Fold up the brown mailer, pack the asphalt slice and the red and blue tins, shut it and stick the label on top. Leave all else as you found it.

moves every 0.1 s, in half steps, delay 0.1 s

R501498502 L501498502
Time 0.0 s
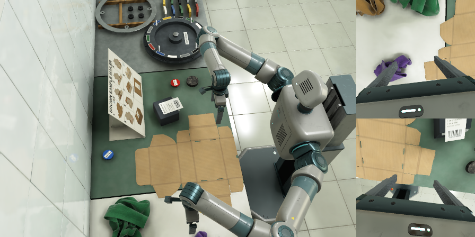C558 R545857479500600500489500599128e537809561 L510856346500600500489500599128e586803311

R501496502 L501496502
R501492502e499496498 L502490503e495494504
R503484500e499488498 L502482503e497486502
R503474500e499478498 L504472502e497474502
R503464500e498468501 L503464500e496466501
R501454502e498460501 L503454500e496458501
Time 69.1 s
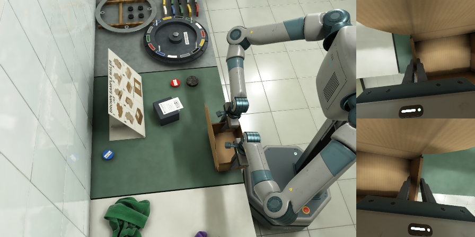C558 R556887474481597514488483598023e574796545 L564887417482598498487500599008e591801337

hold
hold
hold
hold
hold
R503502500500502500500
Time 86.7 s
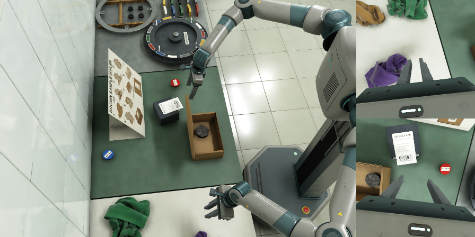C558 R510869525480598497488500599083e584774581 L528863351459591500499500600026e619771302

R423502632
R432508618
R444520598
R464544565
R481562535e489538466
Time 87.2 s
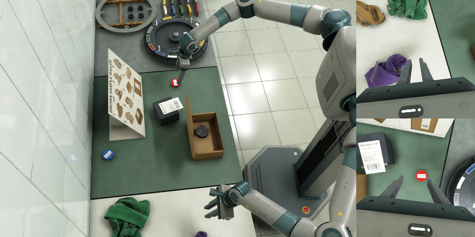C558 R495872550480598497488500599083e584777580 L528863352459591500499500600026e619771302

R495552514e489528473
hold
hold
hold
R503498500
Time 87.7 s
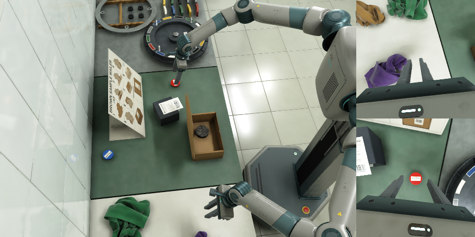C558 R494879553480598498488500599083e583780578 L528863352459591500499500600026e619771302

hold
R502516499500500500507
R502546499
R503568498
R504572499
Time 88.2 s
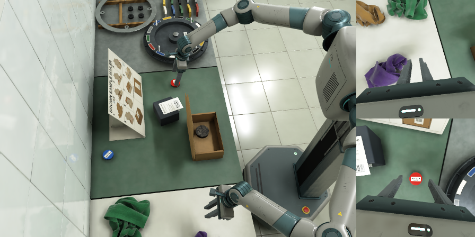C558 R494884553480598498488500599090e583784575 L528863352459591500499500600026e619771302

R503560500
R504546502
R503528500
R504514502
hold
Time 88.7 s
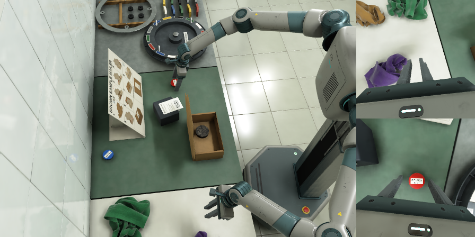C558 R494895553480598498488500599090e582790570 L528863352459591500499500600026e619771302

R503500500
hold
hold
R503498500498498501460
R503498500498498501460
R503498500500500500460
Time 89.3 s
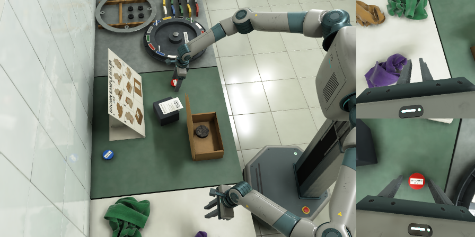C558 R494895553479598497488500599072e583790571 L528863351459591500499500600026e619771302

R503498500500500500460
R503498500500500500490
R503498500500500500490
R503498500500500500490
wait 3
R503482500
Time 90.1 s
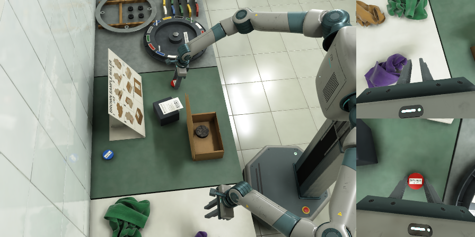C558 R494895553479598497488500599054e583790570 L528863352459591500499500600026e619771302

R503452500
R502412503e498444534
R502374503
R511368491
R523388477
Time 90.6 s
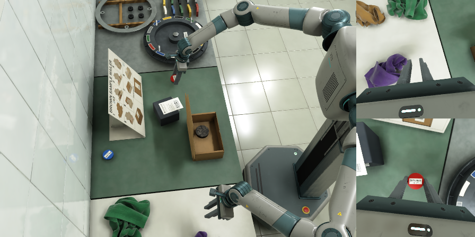C558 R494878553479598498488500599054e584779579 L528863352459591500499500600026e619771302

R541426448
R562460417
R582482387e504488509
R594492373e497492500
R596496366
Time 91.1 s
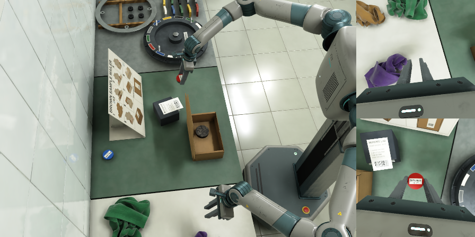C558 R506869536479598498488500599054e586773584 L528863352459591500499500600026e619771302

R593498361
R583498356
R572498351
R562496347e453520422
R556496343e449518411
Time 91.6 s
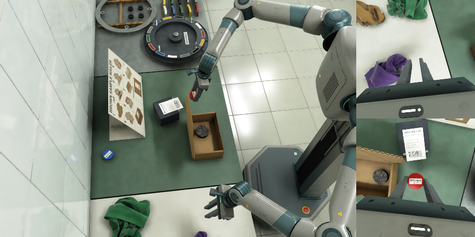C558 R522868505479598498488500599054e580776575 L528863352459591500499500600026e619771302

R552496341e448518399
R551496340e450524389
R550496341e454526381
R550496341e459526375
R549496347e465524373
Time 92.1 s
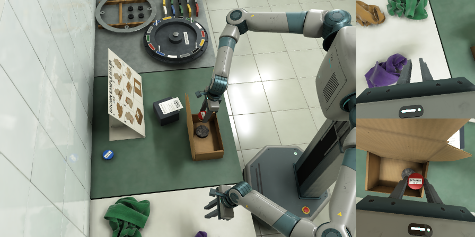C558 R532868472479598498488500599054e570781553 L528863351459591500499500600026e619771302

R546498356e472522375
R538510382e483524392
R526528419
R516558458
R508586484
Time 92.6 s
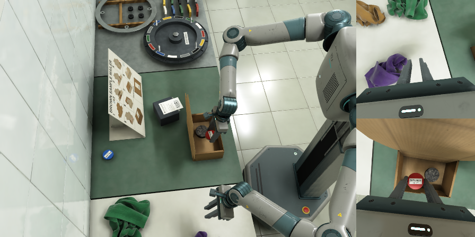C558 R539872449480598498488500599054e567786532 L528863351459591500499500600026e619771302

R505602496
R503600500e521556479
R503584500e518544481
R501562502e513532485
R503540500e510522490
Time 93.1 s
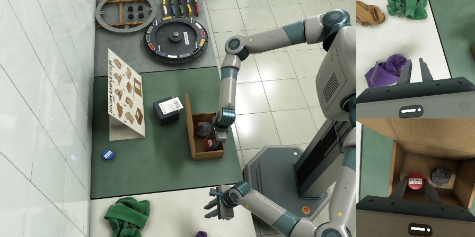C558 R539891448480598498488500599054e571797528 L528863351459591500499500600026e619771302

hold
R502506503498500501500
hold
R501498502
hold
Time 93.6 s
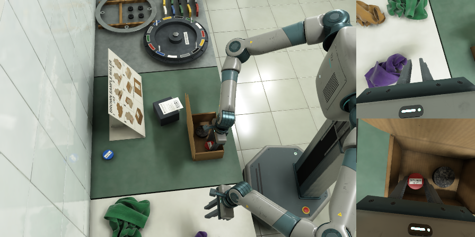C558 R539894448479598497488501599054e572799528 L528863351459591500499500600026e619771302

R503498500500500500513
R501498502
hold
hold
R501490502
R501452502
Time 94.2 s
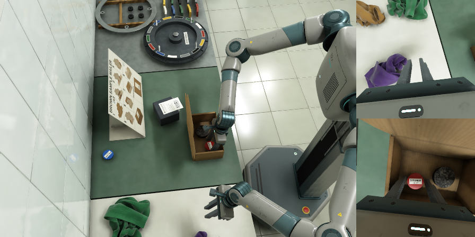C558 R539894448479598497488500599067e572799528 L528863351459591500499500600026e619771302

R502408503
R502376503e472432519
R506370508e472426519
R509390521
R516416543
